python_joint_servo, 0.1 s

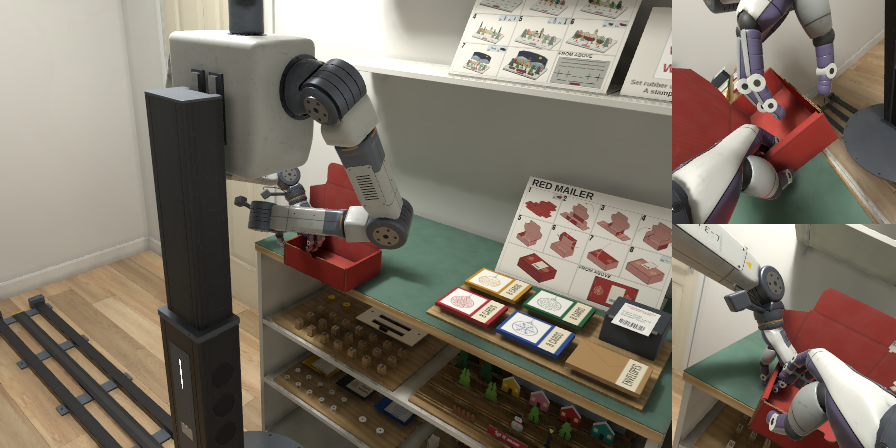R joints 30 10 -114 108 -38 -95 113, 269 99 956, 36 28 -89, 92 4 38, 49, tips 15 15 124, 21 79 125, 4 79 125, -12 79 122, -27 81 109. L joints 9 37 -43 98 -113 61 114, 355 123 884, 0 0 -100, 6 100 0, 3, tips 16 -41 123, 22 -60 125, 4 -59 125, -12 -58 120, -27 -58 110. Torso joints 924. Base. Camera -675 -896 1590, 69 60 -40, 67 -74 4
right.servo_j([0.519, 0.176, -1.997, 1.879, -0.656, -1.663, 1.980])
right.gripper.move(0.049)
right.move_thumb(0.015, 0.015, 0.124)
right.move_index(0.021, 0.079, 0.125)
right.move_middle(0.004, 0.079, 0.125)
right.move_ring(-0.012, 0.079, 0.122)
right.move_little(-0.027, 0.081, 0.109)
left.servo_j([0.159, 0.640, -0.751, 1.714, -1.968, 1.065, 1.993])
left.gripper.move(0.003)
left.move_thumb(0.016, -0.041, 0.123)
left.move_index(0.022, -0.060, 0.125)
left.move_middle(0.004, -0.059, 0.125)
left.move_ring(-0.012, -0.058, 0.120)
left.move_little(-0.027, -0.058, 0.110)
torso.move(0.924)
base.move(0.000, 0.000, 0.000)

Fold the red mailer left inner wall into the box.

right.servo_j([0.481, 0.146, -1.978, 1.830, -0.694, -1.671, 1.941])
left.servo_j([0.160, 0.636, -0.753, 1.705, -1.973, 1.063, 1.993])
left.gripper.move(0.000)
left.move_thumb(0.021, -0.073, 0.105)
left.move_index(0.020, -0.041, 0.117)
left.move_middle(0.005, -0.053, 0.122)
left.move_ring(-0.011, -0.052, 0.118)
left.move_little(-0.027, -0.058, 0.109)
